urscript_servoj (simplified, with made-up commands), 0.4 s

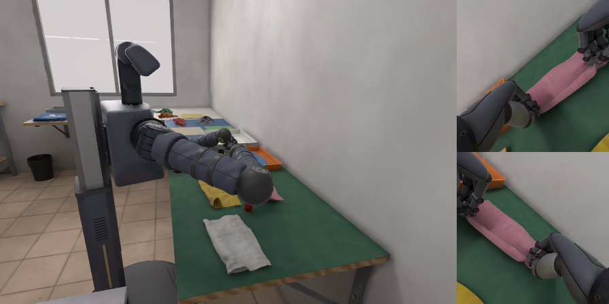R joints 70 62 -84 129 36 -78 83, 488 -230 38, 6 3 -100, 98 -18 6, 0, tips 18 50 119, 23 59 126, 3 51 123, -13 51 122, -28 53 109. L joints 51 11 -58 101 26 -84 43, 542 -59 39, 4 -6 -100, -92 39 -6, 0, tips 15 -39 124, 22 -51 126, 3 -49 125, -12 -47 122, -28 -49 109. Torso joints 604. Base. Camera -113 -931 522, 50 80 -33, 85 -52 3
right: servoj([1.2219, 1.0889, -1.4621, 2.2573, 0.6281, -1.3563, 1.4550])
right: rq_move(255)
right: set_thumb([0.018, 0.050, 0.119])
right: set_index([0.023, 0.059, 0.126])
right: set_middle([0.003, 0.051, 0.123])
right: set_ring([-0.013, 0.051, 0.122])
right: set_little([-0.028, 0.053, 0.109])
left: servoj([0.8898, 0.1915, -1.0084, 1.7595, 0.4464, -1.4691, 0.7484])
left: rq_move(255)
left: set_thumb([0.015, -0.039, 0.124])
left: set_index([0.022, -0.051, 0.126])
left: set_middle([0.003, -0.049, 0.125])
left: set_ring([-0.012, -0.047, 0.122])
left: set_little([-0.028, -0.049, 0.109])
set_torso([0.604])
set_base([0.000, 0.000, 0.0000])

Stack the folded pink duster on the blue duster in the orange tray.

right: servoj([1.2386, 1.0900, -1.4459, 2.2527, 0.6574, -1.3630, 1.4363])
right: set_thumb([0.021, 0.077, 0.101])
right: set_index([0.019, 0.033, 0.113])
right: set_middle([0.005, 0.043, 0.119])
right: set_little([-0.028, 0.052, 0.109])
left: servoj([0.9074, 0.1838, -0.9975, 1.7566, 0.4608, -1.4867, 0.7431])
left: set_thumb([0.022, -0.082, 0.098])
left: set_index([0.017, -0.023, 0.111])
left: set_middle([0.005, -0.038, 0.118])
set_base([0.000, 0.000, 0.0001])
